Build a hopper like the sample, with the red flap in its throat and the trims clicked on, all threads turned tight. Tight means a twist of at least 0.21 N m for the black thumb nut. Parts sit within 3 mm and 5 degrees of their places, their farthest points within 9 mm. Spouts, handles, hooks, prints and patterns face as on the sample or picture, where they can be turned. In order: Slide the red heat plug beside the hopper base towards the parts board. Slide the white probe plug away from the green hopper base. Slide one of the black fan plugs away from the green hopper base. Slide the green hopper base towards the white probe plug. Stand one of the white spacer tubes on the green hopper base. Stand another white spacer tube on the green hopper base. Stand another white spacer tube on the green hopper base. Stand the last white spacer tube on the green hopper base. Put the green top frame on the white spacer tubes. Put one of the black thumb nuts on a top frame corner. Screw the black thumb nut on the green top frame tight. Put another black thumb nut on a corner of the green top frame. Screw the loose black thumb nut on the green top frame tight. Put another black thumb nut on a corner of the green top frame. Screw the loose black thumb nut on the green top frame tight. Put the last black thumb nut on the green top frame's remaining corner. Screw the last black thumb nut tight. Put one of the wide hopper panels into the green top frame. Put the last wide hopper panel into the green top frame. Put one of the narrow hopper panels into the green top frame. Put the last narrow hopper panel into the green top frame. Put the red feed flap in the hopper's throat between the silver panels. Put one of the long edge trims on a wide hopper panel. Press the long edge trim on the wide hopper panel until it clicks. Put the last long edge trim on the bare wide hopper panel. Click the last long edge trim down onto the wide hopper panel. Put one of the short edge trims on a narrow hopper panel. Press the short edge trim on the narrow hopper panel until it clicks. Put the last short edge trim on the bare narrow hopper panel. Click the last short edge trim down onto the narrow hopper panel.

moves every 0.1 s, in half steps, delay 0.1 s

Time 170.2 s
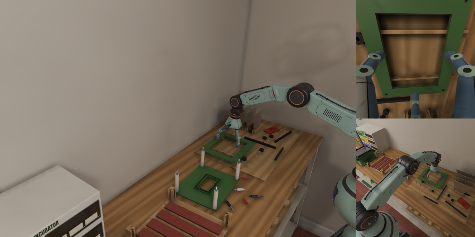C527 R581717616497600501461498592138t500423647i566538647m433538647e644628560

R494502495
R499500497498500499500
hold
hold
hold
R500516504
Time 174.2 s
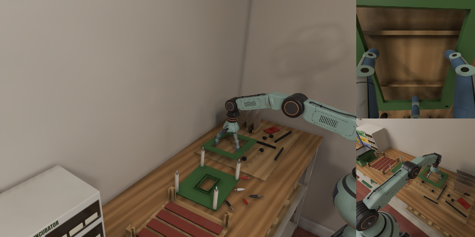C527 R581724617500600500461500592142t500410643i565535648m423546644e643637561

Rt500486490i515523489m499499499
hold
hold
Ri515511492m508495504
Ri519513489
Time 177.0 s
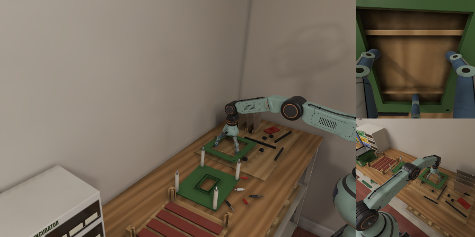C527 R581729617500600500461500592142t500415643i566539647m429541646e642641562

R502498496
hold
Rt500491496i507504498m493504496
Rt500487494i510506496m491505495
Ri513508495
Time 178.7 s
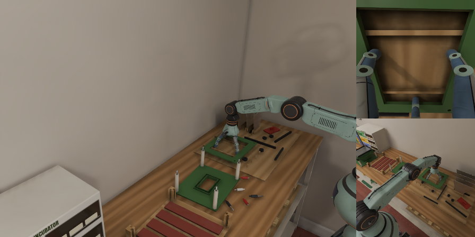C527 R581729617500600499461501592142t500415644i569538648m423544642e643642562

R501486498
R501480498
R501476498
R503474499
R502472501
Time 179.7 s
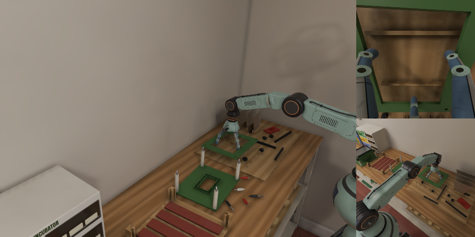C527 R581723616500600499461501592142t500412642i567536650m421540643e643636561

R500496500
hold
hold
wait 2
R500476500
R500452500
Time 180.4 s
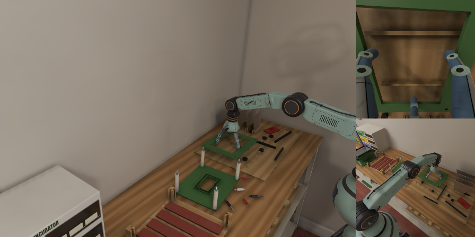C527 R581723616500600499461501592142t500412642i566536650m421540643e643636561

R501424498
R500408496
R494402481
R484412461
R470438434500498500500
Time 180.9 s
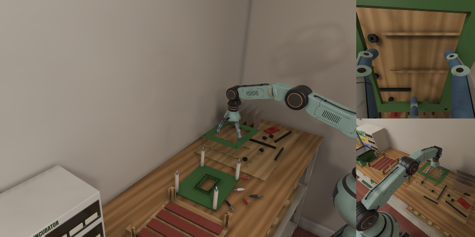C527 R580702614500600499461501592142t500412642i566536650m421541643e644622557

R460462413500496500500
R456480405500496500500
R454482404499496502500
R454484404499496502500
R454484404498496499500
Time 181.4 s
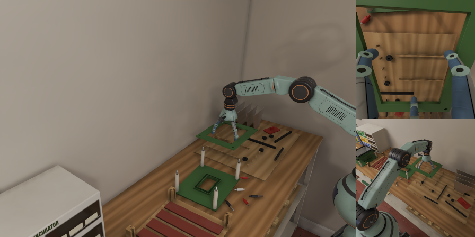C527 R568694590499600500458500591142t500412642i566536650m421541643e640610544

R455484406500496500500
R455484406499496502500
R456482405499496502500
R456482405500496500500
R456484405500496500500
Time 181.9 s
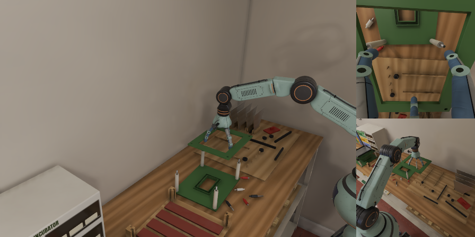C527 R556691564499600501455499589142t500412642i566536650m421541643e634608531

R456486405
R456484405499496502500
R456488407
R461506416500496500500
R466526432
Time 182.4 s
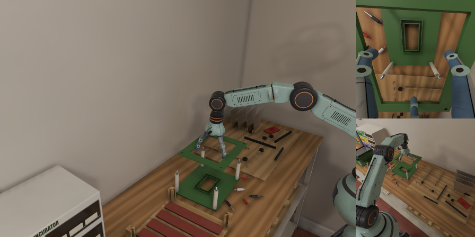C527 R544688538499600501452498588142t500412642i566536650m421541643e628614518

R481538462
R495538488497498501500
R504522500
R504502502
R502494501
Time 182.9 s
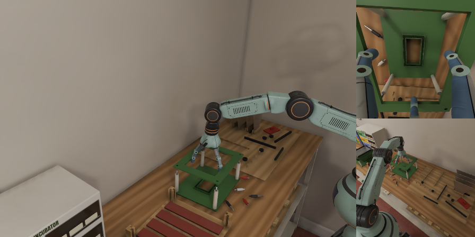C527 R540697531499600500451499587142t500412642i566536650m421541643e625618516

hold
hold
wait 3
R500494500
R499494502
hold
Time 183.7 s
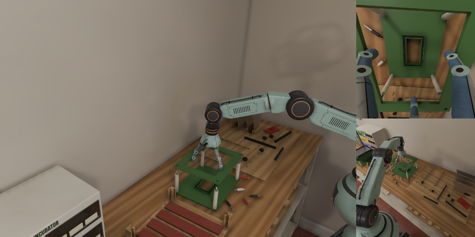C527 R540697531499600500451499587142t500412642i566536650m421541643e625619516

hold
hold
R501504498502500501500
R501512498
R501512498
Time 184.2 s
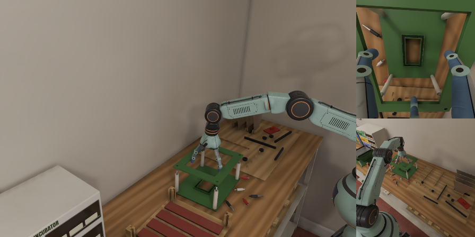C527 R540699531498600501451498587142t500412642i566536650m421541643e625619516

R502508501
R502506501
R503504499
R501502498
R500500500
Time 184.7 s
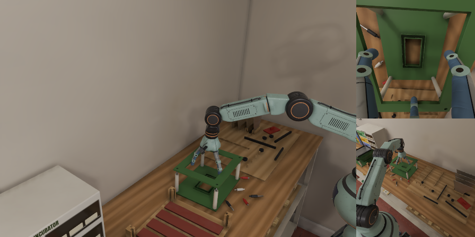C527 R540702531498600501451498587142t500412642i566536650m421541643e625620516

R501502498
R499500497
R501500498
R504498500
R504498502
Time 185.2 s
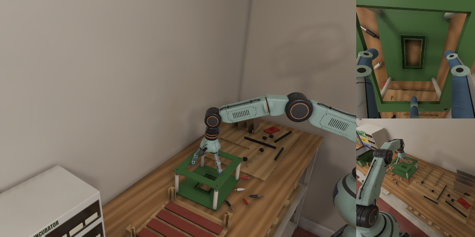C527 R540703531498600501451498587142t500412642i566536650m421541643e625620516

R501500503
R499504502501500498500
R497502501
R498502499
R502502496
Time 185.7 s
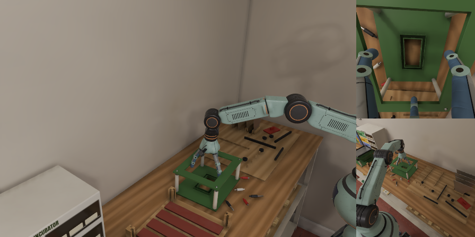C527 R540705531499600502451498587142t500411642i566536650m421541643e624622516

R504502497
R504500500
R504500502
R501502503
R499502502t500491496i511510493m499507498
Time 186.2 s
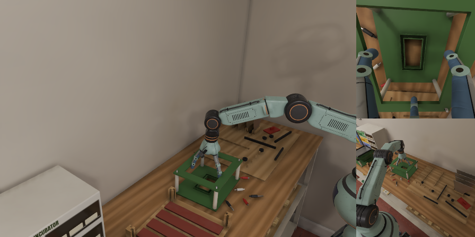C527 R540706531499600502451498587142t500411642i566536650m421541643e624622516

R497502501t500485492i510512492m498512496
R500498500t500479488i509514493m497515495
R503500499t500474483i512518491m495513494
Rt500473481i515522488m490510492
Rt500476482i514525488m484505489
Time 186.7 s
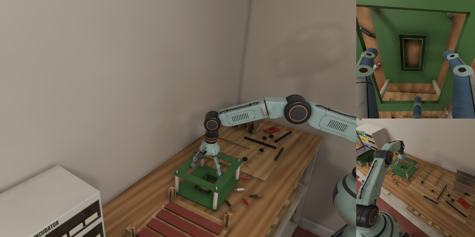C527 R540707531499600503450497587142t500409643i565535649m426550643e624623516

hold
hold
hold
Rt500509503i501501497m510488504
Rt500520504i496498497m516485504
Ri495497498
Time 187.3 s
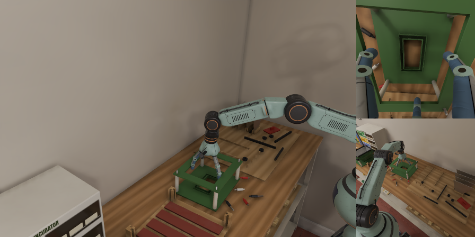C527 R540707531499600502450497587142t500413643i563537648m427544644e624623516

R502506501500502500500t500514502i492495499m513491502
Rt500507501i491494500m512493501
Rt500506501i490494500m511493501
Rt500505500i490494500m510494500
Rt500506500i490494500m510494500
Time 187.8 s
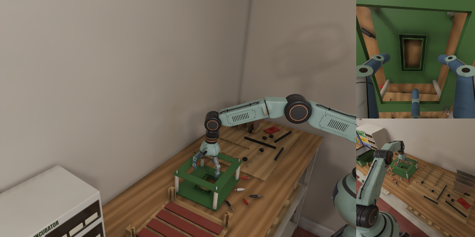C527 R540708531498600502451497587105t500435647i550528647m449529647e624623516

Rt500508500i490494500m510495500
Rt500510500i490494500m510494500
Rt500510500i489494500m510494500
Rt500510500i489494500m510494500
Rt500509500i489494500m511494500
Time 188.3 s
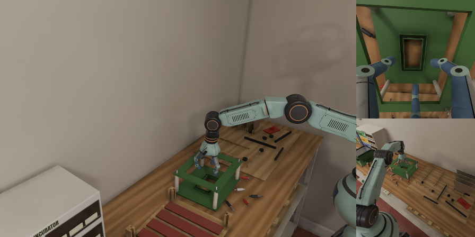C527 R540708531499600502451497587073t500448647i534520647m464521647e624623516

Rt500511500i491495500m511494500
Rt500512500i495497500m505497500
Rt500512500i497498500m505497500
Rt500513500
Rt500512496i483491493m518490493
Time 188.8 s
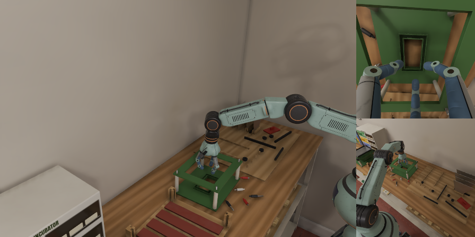C527 R540708531499600502451497587044t500466647i524514647m475514647e624623516

Rt500504500i499500500m501500500
Rt500500501
hold
hold
hold
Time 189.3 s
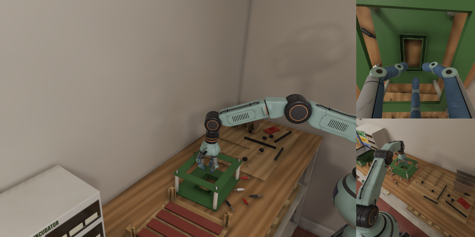C527 R540708531499600502451497587037t500473647i522513647m477513647e624623516

Rm499500500
R500496500i501500500
R500484500
R500470500
R500456500
R498446499
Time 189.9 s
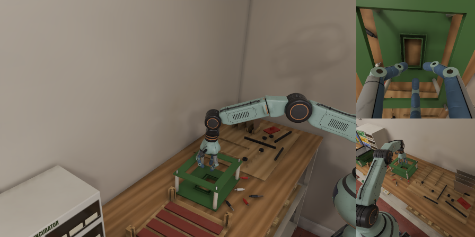C527 R540703531498600502451497587038t500473647i523513647m477513647e625620516

R498448499
R500458500
R500476500
hold
hold
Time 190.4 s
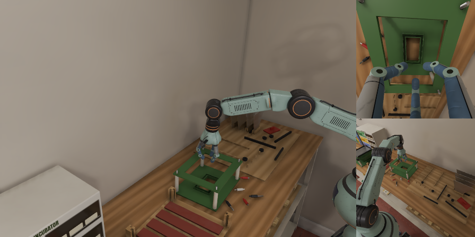C527 R540693531498600502451497587038t500473647i523513647m477513647e626617516

hold
hold
hold
R500502500
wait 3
B500501500
B500503500
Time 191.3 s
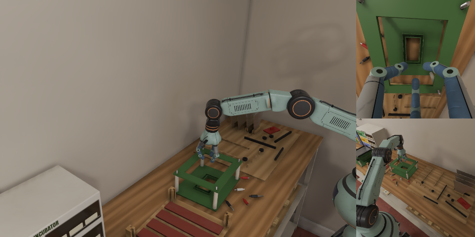C527 R540693531499600502451497587038t500473647i523513647m477513647e625617516

B500507500
B500511500
B500515500
B500517500
B500520500
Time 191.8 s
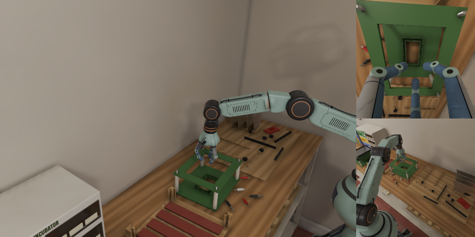C527 R537693527498600502451497587038t500473647i523513647m477513647e622617511

B500524500
B500527500
B500529501
B500531501
B500533500
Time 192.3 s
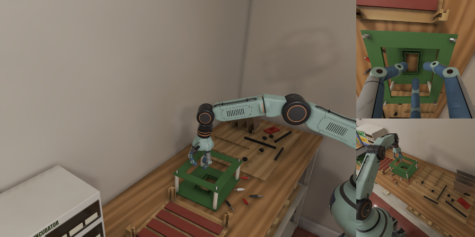C527 R528693515499600502451497587038t500473647i523513647m477513647e613617498

B500534500
B500536500
B500538500
B500539500
B500538500
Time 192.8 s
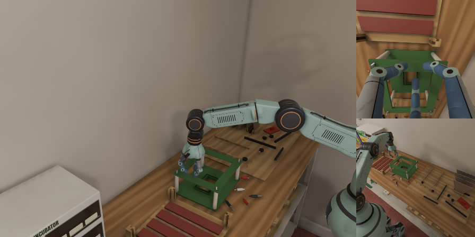C527 R516693499498600502451497587038t500473647i523513647m477513647e601617482

B500538500
B500538501
B500537501
B500536500
B500535500
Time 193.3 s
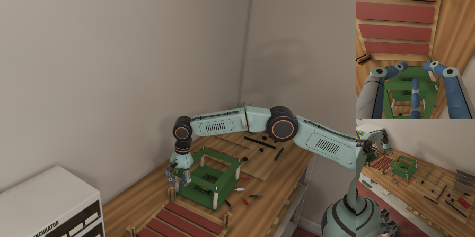C527 R504693482499600502451497587038t500473647i523513647m477513647e588617466

B500533500
B500531500
B500529500
B500527500
B500524500
